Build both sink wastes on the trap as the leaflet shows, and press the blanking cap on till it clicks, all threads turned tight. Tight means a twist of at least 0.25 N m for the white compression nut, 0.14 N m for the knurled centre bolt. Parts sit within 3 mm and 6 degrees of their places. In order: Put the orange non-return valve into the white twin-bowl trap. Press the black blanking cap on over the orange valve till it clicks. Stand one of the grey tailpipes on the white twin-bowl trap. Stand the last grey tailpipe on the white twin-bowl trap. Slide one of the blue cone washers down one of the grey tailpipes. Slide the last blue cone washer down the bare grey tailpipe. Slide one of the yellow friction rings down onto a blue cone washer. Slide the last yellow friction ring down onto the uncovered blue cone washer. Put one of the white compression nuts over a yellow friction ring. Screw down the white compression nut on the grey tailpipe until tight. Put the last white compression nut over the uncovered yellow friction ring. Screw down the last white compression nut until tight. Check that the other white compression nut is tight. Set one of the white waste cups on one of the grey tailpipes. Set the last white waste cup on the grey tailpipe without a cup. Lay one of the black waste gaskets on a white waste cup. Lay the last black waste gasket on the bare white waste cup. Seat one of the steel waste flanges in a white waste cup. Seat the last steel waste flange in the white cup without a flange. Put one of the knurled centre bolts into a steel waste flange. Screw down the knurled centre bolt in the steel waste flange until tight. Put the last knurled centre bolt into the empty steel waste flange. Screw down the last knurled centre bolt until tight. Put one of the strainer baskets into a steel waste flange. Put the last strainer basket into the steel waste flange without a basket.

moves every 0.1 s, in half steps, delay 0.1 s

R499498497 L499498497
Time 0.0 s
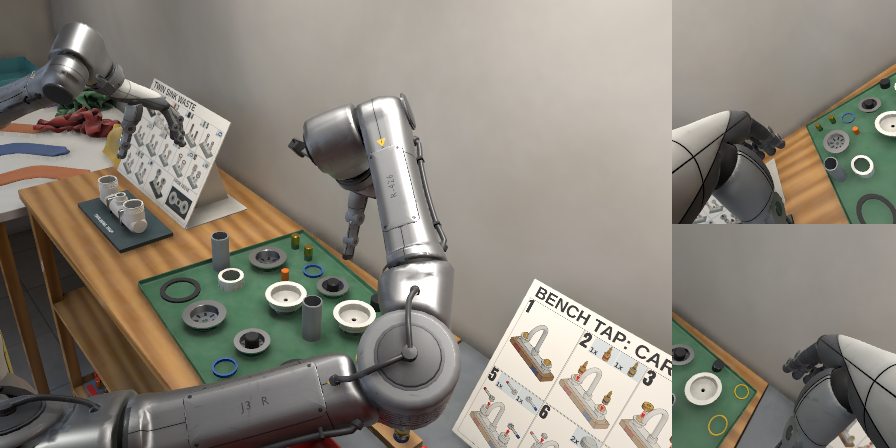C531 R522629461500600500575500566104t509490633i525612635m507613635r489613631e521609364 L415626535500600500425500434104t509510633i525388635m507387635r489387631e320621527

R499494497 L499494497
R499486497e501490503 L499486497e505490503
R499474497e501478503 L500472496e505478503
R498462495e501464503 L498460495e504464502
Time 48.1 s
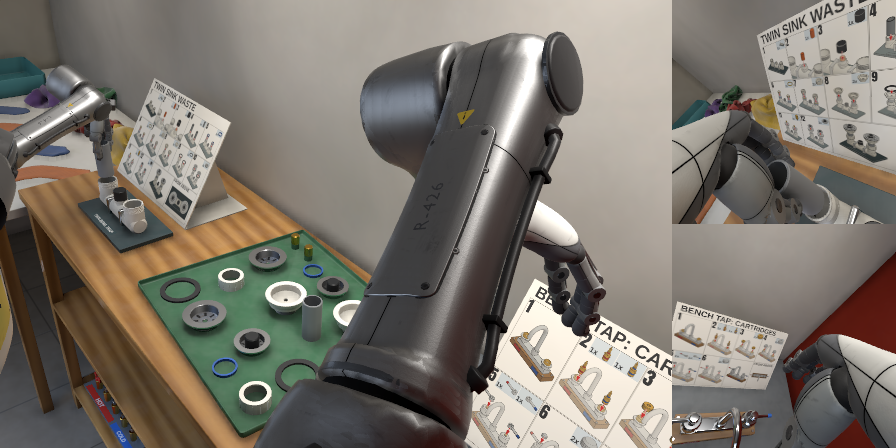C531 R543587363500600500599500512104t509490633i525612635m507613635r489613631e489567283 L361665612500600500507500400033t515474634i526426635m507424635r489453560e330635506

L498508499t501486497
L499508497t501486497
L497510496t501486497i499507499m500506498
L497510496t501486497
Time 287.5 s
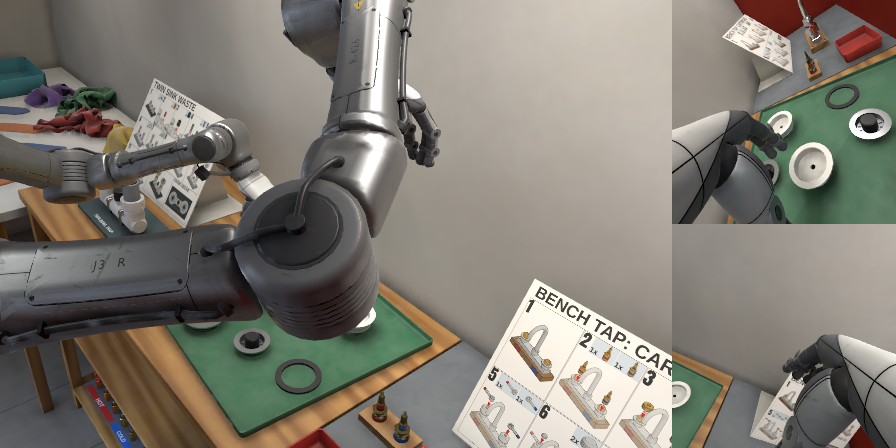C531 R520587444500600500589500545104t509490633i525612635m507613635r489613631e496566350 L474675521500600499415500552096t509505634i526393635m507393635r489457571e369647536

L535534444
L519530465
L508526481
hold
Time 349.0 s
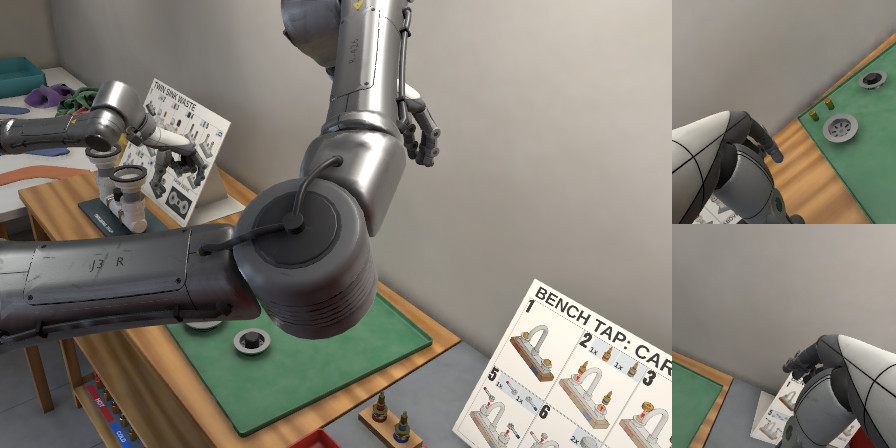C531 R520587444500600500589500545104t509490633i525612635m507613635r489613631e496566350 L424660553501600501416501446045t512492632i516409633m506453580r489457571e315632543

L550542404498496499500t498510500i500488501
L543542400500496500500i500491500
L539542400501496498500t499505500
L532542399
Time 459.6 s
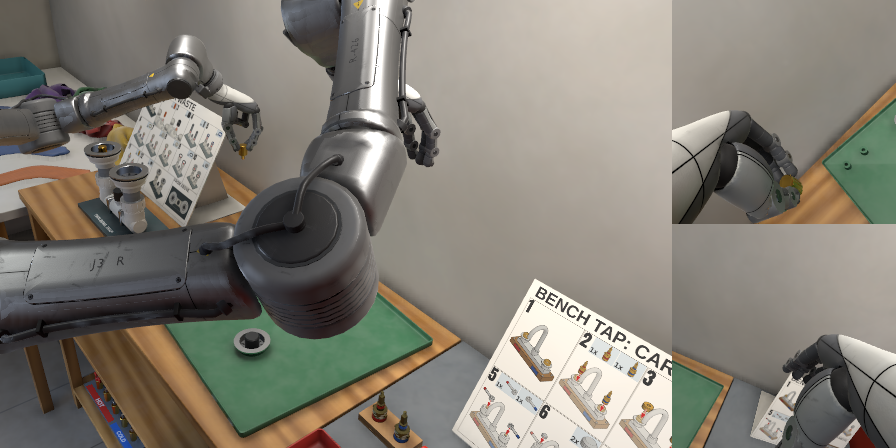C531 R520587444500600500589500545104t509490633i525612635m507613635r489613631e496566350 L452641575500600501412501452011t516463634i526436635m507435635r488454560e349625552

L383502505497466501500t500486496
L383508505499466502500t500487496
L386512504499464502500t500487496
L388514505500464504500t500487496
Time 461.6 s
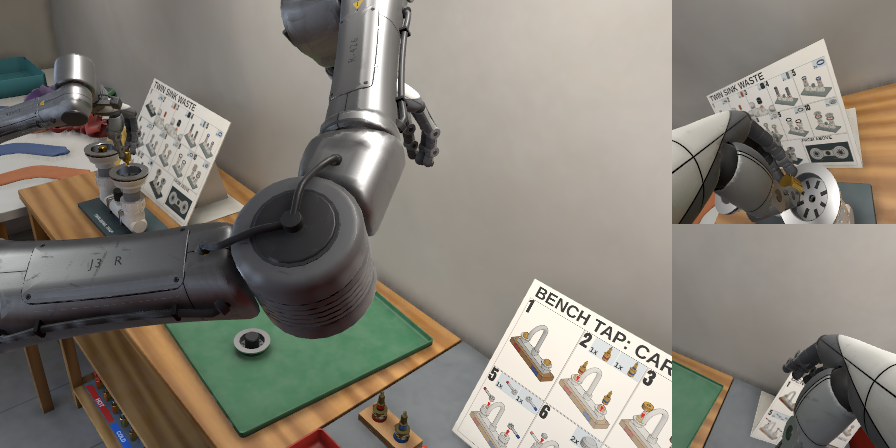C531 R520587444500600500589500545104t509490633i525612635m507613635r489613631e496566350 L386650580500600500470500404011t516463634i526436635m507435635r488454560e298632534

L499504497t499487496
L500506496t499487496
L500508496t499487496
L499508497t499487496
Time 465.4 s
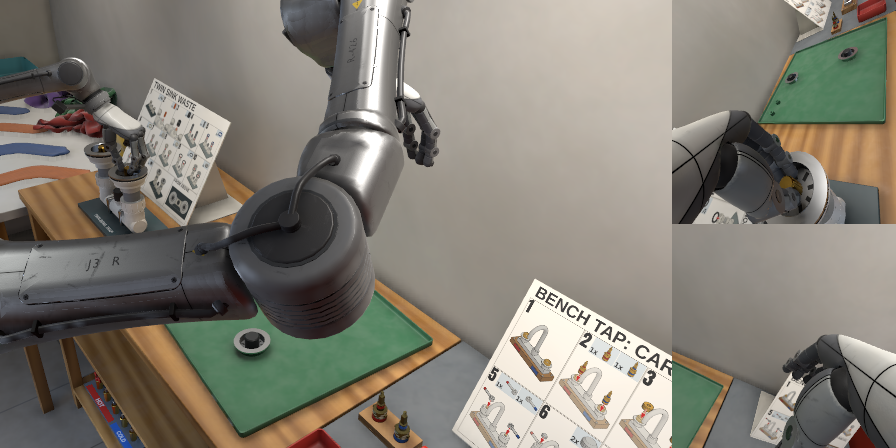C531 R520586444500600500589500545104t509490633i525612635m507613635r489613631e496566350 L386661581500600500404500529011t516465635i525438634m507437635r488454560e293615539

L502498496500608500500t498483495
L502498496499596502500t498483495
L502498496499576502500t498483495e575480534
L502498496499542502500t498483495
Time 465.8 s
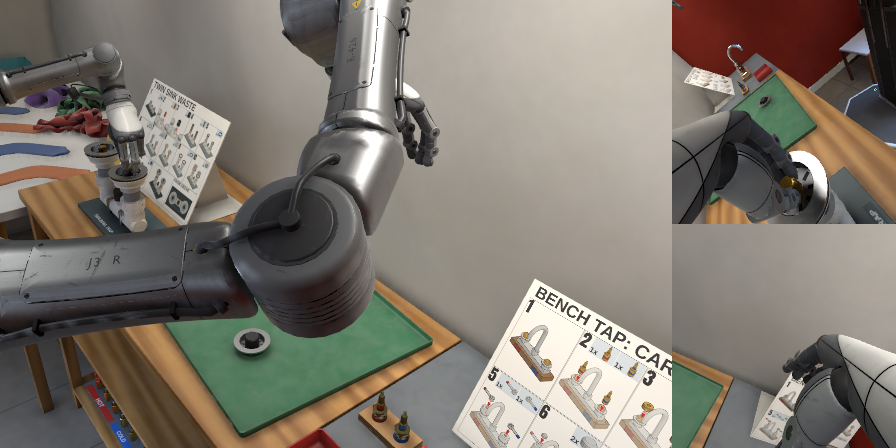C531 R520586444500600500589500545104t509490633i525612635m507613635r489613631e496566350 L386661581501600500451500587011t516464635i525438635m507437635r488454560e311613548

Lt498483495
Lt498484495
Lt498484495
L500496496500500500500t498484495
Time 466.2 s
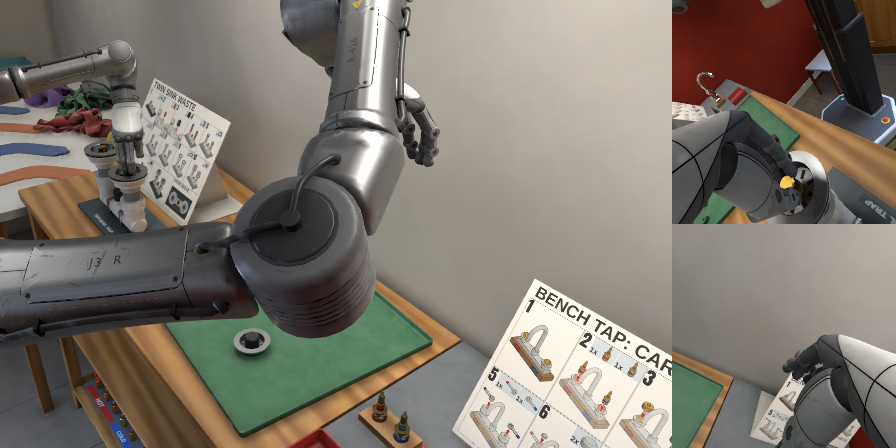C531 R520586444500600500589500545104t509490633i525612635m507613635r489613631e496566350 L386661581501600499468501595011t516464635i525437635m507437635r488454560e315611551

Lt497484495
Lt497484495
Lt497484495
Lt498488496i500503499m500504498
L503498495501498503500t499497499i500501500m500501500e509494505
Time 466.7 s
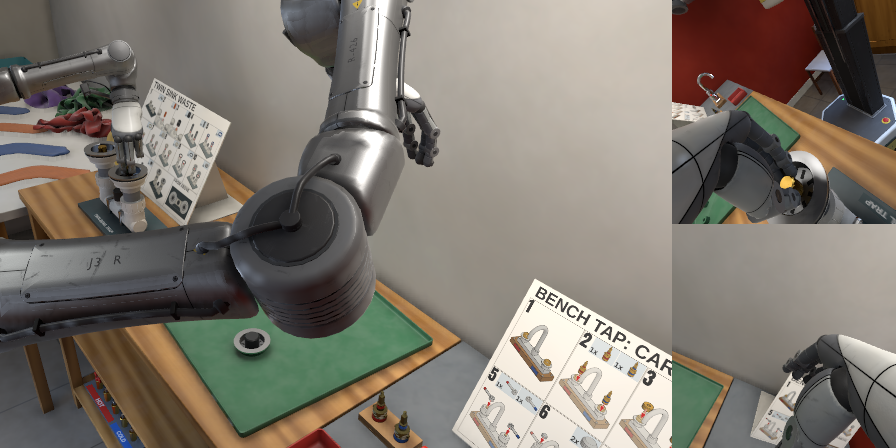C531 R520586444500600500589500545104t509490633i525612635m507613635r489613631e496566350 L386661581501600499468501595011t516464635i525437635m507437635r488454560e315610551

L503498495501496503500t500501500i500499500m500499500e506486506
L502496496501492503500e500494500
L501496498502484501500i500499500m500498500
L498496499500460500500t500500499i500499500
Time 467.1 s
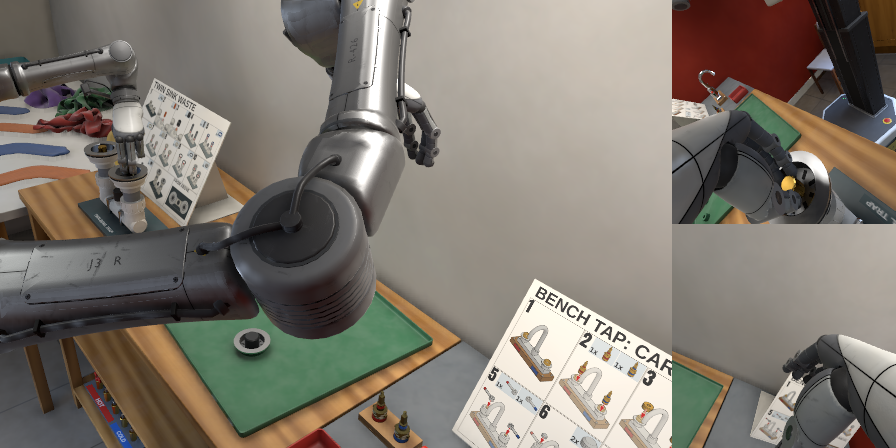C531 R520587444500600500589500545104t509490633i525612635m507613635r489613631e496566350 L387661581500600499466501594015t516467635i526436635m507436635r488454560e315608551

L496496498500436500500t500502500i500496500m500496500
L495498497500414500500t499504499i500494500m500496500r500501504
L496498495500400500500t500503499i500495500m500496500r501503507
L496498495501394498500t500501499i500498500r501503507
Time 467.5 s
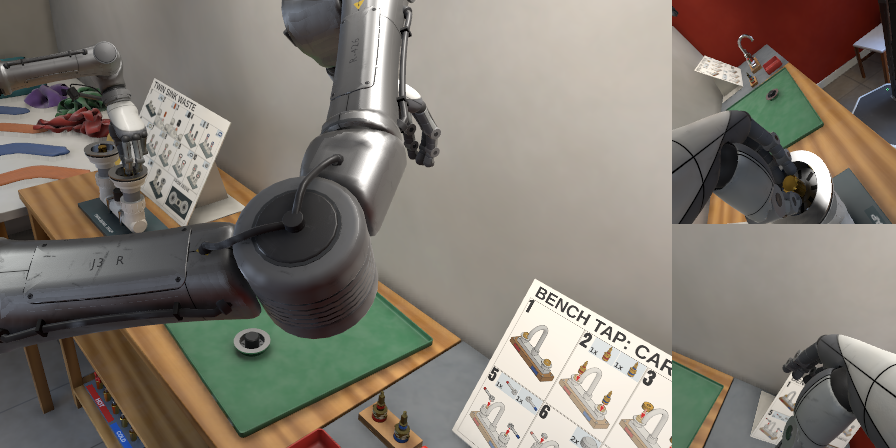C531 R520587444500600500589500545104t509490633i525612635m507613635r489613631e496566350 L387661581499600500430500572020t515469635i526432635m507432635r488454561e304606547

L497496496503394499500t500499500r500501506
L499498497503398499500r500500505
L500498496501402498500e451486469
L501498494502400496500e463556464
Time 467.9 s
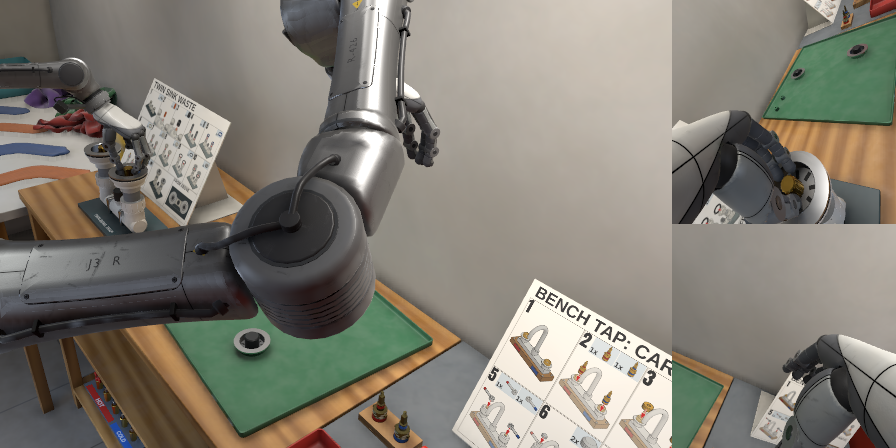C531 R520586444500600500589500545104t509490633i525612635m507613635r489613631e496566350 L386661581498600499400498504023t515469634i526430635m507430635r489457569e288599539

L500498496504396497500e482596467
L499496497504394497500
L499496497503394499500
L502496496503392499500
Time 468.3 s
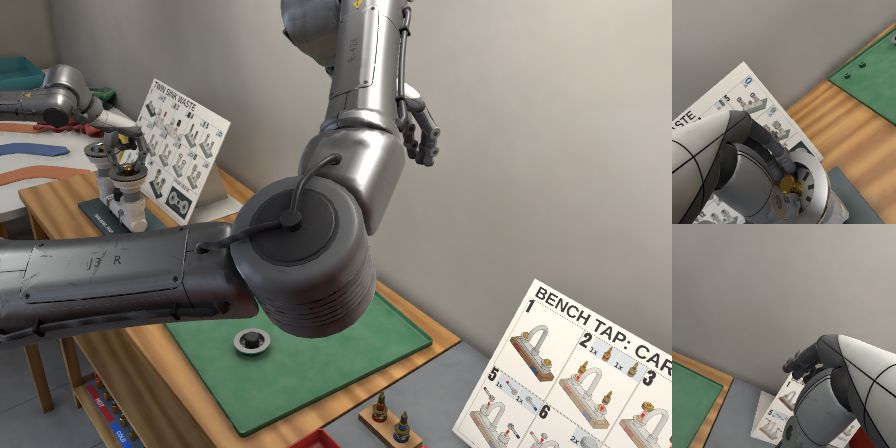C531 R520586444500600500589500545104t509490633i525612635m507613635r489613631e496566350 L386661581500600499423499436023t515469634i526430635m507430635r489457571e283612533

L504496497502394501500t500499500
L501496498502406501500t501496500i500503500m500504500
L501496498504420502500t501495500
L499496497504446502500i500504500
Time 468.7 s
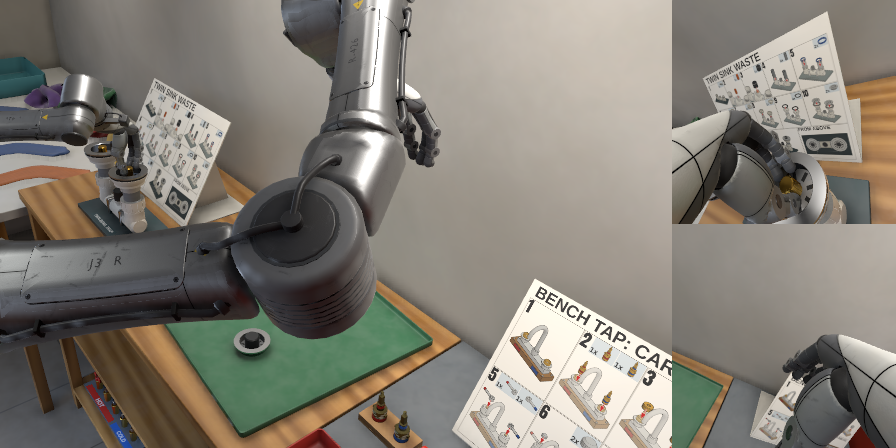C531 R520587444500600500589500545104t509490633i525612635m507613635r489613631e496566350 L386661581501600499486499401021t516468634i526431635m507431635r489457571e295624537

L499496497501472503500t500499500i500504500m500504500
Lt500501500
Li500504500m500499500
L497496496502508501500i500504500
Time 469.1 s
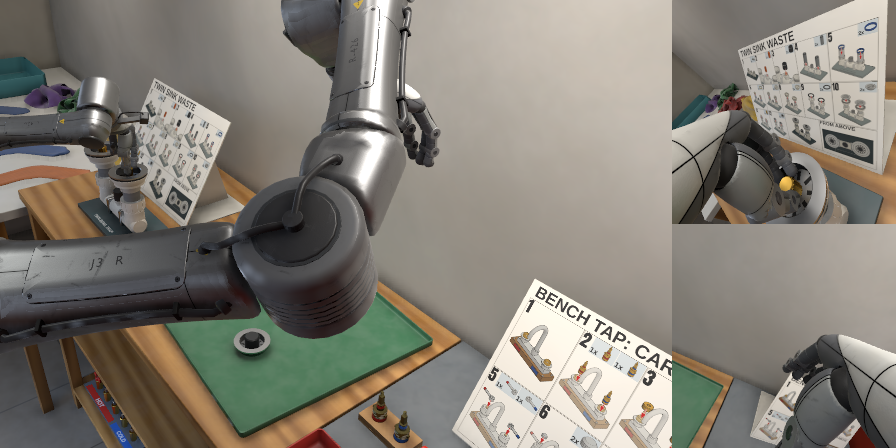C531 R520587444500600500589500545104t509490633i525612635m507613635r489613631e496566350 L386661581500600500512500401015t516466634i526435635m507435635r489457571e302627539

L499496497500516500500i500504500
L499498497500534500500t500498500i499500500m500501500
L497498496500554500500t501493498i499501499m500503499r500500499
L496498495500580500500t501489497i499503498m500505498r500500497
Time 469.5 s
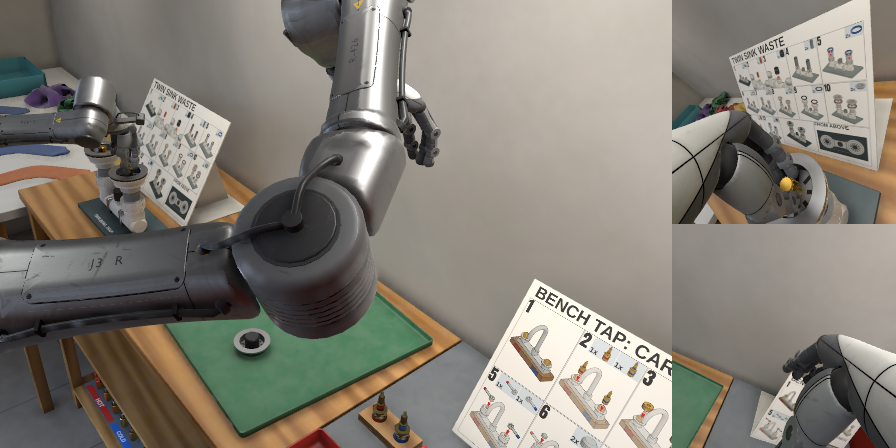C531 R520587444500600500589500545104t509490633i525612635m507613635r489613631e496566350 L387661581500600500499500400015t516467634i526438635m507434635r489457571e299626538

L497498496501600498500t501489497i499505498
L496496498501610498500t501489497i499505498m500505498r500500497
L496496498499612497500t501488496i499505498r500500497
L497498501499608497500t500488496i499506498m500506498r500500497
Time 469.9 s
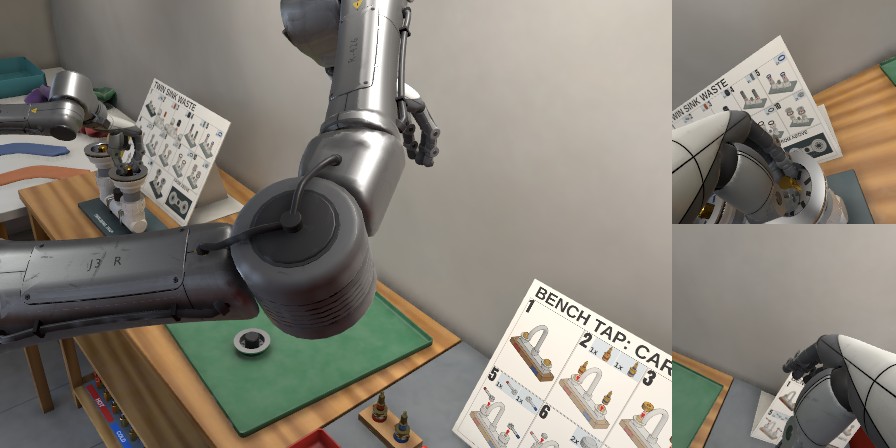C531 R520586444500600500589500545104t509490633i525612635m507613635r489613631e496566350 L386661580499600500437499422011t516464634i525438635m507435634r489457568e286616533

L497498501499604497500t500488497r500500497
L499496502501600498500t500488497r500499497e530444532
L499496502499600497500t500488497r500499497
L499496502499604497500t500488496r500499497
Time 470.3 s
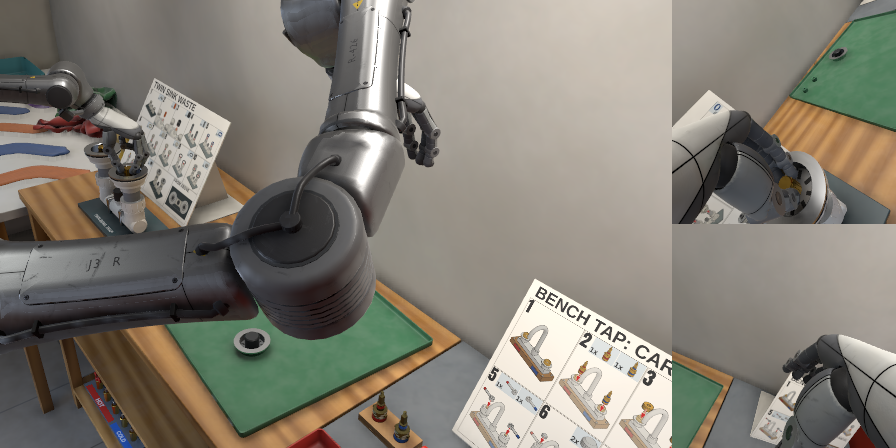C531 R520587444500600500589500545104t509490633i525612635m507613635r489613631e496566350 L386661580498600500401499487011t516464634i525439635m507435634r489456564e285600537

L502496501498608499500t500488496r500499498
L502496501498612499500t500488496
L502496501498614499500t500488497r500498499
L503496499500608500500t500488497
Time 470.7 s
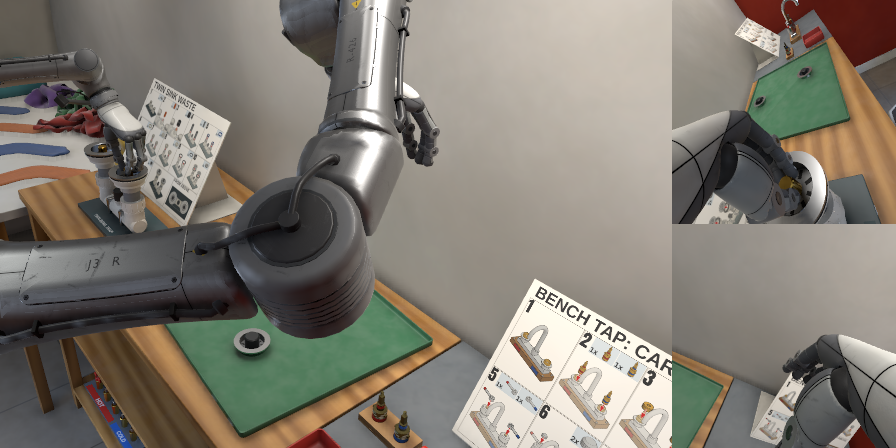C531 R520586444500600500589500545104t509490633i525612635m507613635r489613631e496566350 L386661581500600500420500560011t516464634i525439635m507435635r489455561e300604545

L503496499499594502500t500488496i499505498
L503496499499568502500t500488496e572506523
L504496497499534502500t500488496
L502494496502510501500t500489496i499506498
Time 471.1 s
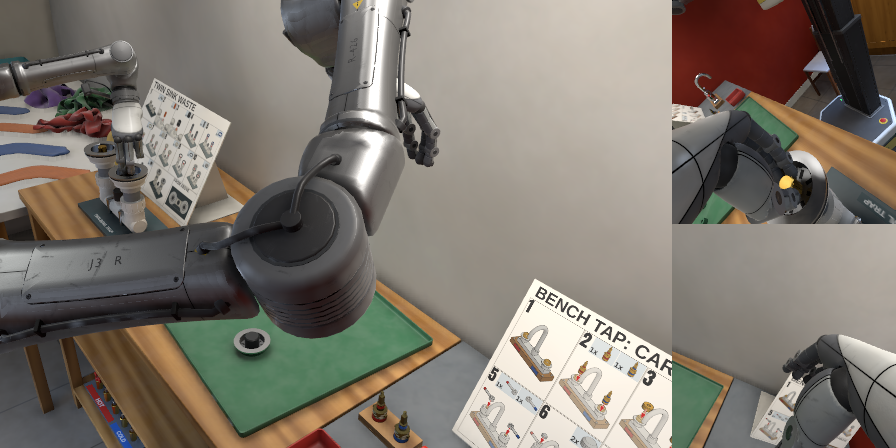C531 R520587444500600500589500545104t509490633i525612635m507613635r489613631e496566350 L386661581500600499474501596011t516463634i526438635m507435635r489453560e316607552

Lt500489496
Lt499489496
L500496496500500500500t499489497
Lt499489497
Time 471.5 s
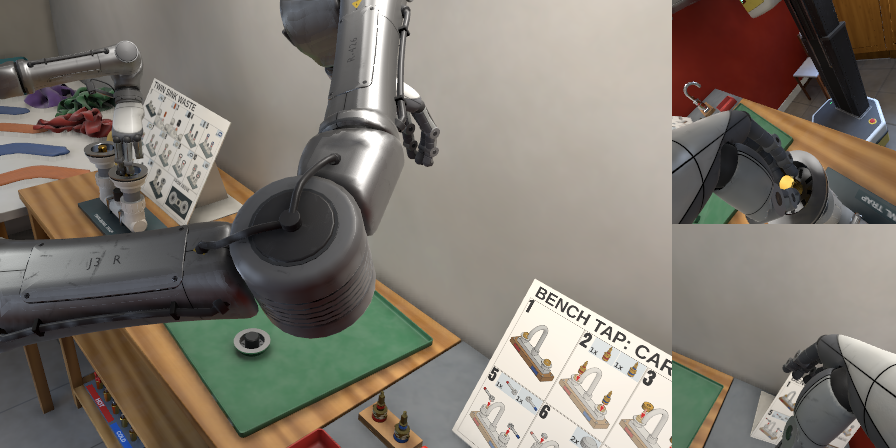C531 R520586444500600500589500545104t509490633i525612635m507613635r489613631e496566350 L386661581500600500478500598011t516464633i526438635m507435635r489453560e318607552

Lt499488496
Lt500488496
Lt500493498i499503499m500503499
L502496496t500499500i500501500m500501500e508498502
L504496497500496500500t500501500i500499500m500499500e505490503
L504496497500492500500
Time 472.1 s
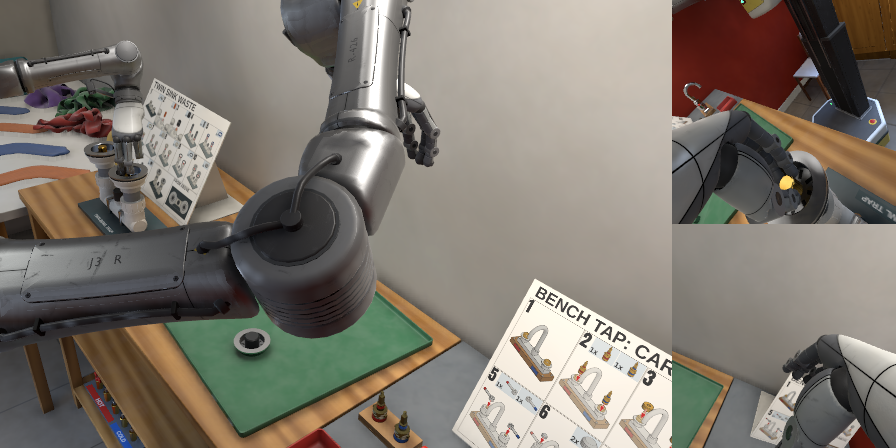C531 R520586444500600500589500545104t509490633i525612635m507613635r489613631e496566350 L386661581500600499478501598013t516465634i526437635m507435635r489453560e317606552

L502496496500480500500t500501500i500499500m500499500
L499496497500456500500m500498500
L497498496502430501500t500502500i500498500m500497500
L496498495501408498500
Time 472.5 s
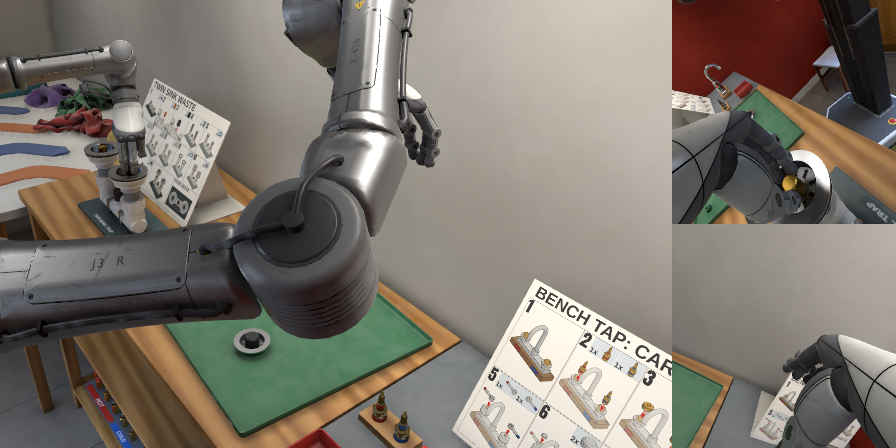C531 R520587444500600500589500545104t509490633i525612635m507613635r489613631e496566350 L387661581499600499456500590016t516466634i527435635m507433635r489453560e314603552

L496496495501394498500i499498499
L496496495501390498500m500499500r500501501
Re502504505 L497498496501394498500i500497500r500502505e433424463
L499498497501406498500i500497501m500499500r500501506
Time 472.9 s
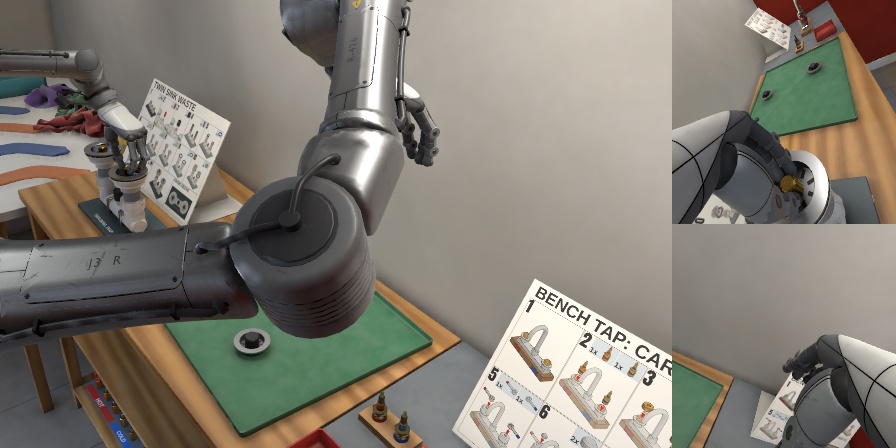C531 R520586444500600500589500545104t509490633i525612635m507613635r489613631e496566350 L386661581499600500406499535020t516468634i526433634m507431635r489454561e297593545

L499498497501418498500r500501506
L500498496502424496500t500501500r500501505e477462480
L499498493502426496500r500502505e466528479
Re502502505 L499496493501426498500e460594478
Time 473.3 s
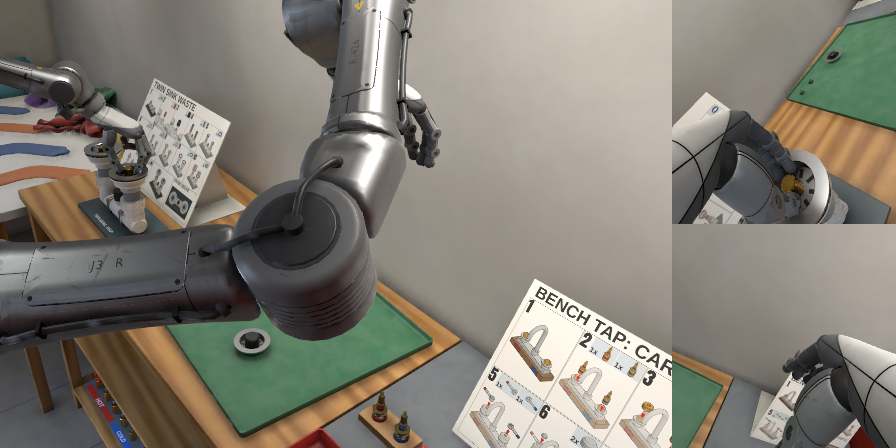C531 R520587444500600500589500545104t509490633i525612635m507613635r489613631e496566350 L386661581499600499403499477022t515468634i526430635m507431635r489456569e289579539

L500496496503418499500e476618482
L500498496503406499500
L502498496503394499500
L504498497504388500500e553564529
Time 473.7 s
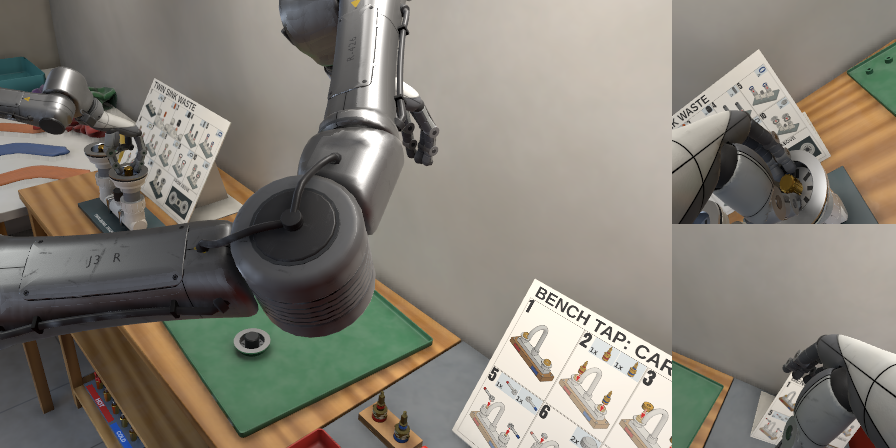C531 R520586444500600500589500545104t509490633i525612635m507613635r489613631e496566350 L386661581500600498435499424022t515469634i526430635m507430635r489457571e284599536

L503496499504394500500t500498500i500503500m500502500
L500494500504410502500t501496500i500505500m500504500
L498494499502434501500i500505500e561520531
L496496498501460503500t501497501i500506500m500504501
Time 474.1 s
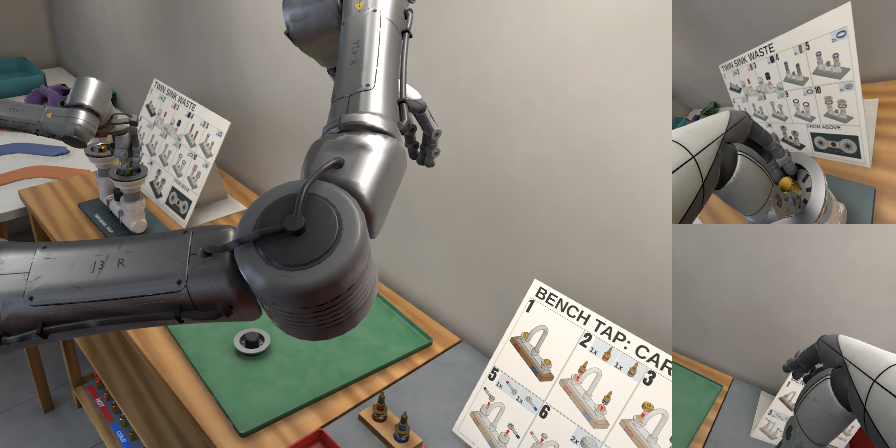C531 R520587444500600500589500545104t509490633i525612635m507613635r489613631e496566350 L387661581501600500499500400017t516466634i526434636m507433635r489457571e295610541

L496496495501482503500t500501500i500506500m500504500
Li500506500m500505500
L499498497500504500500t500497499i499502499m500502499
L499498497500510500500t501491498i499504498m499504498r500500499
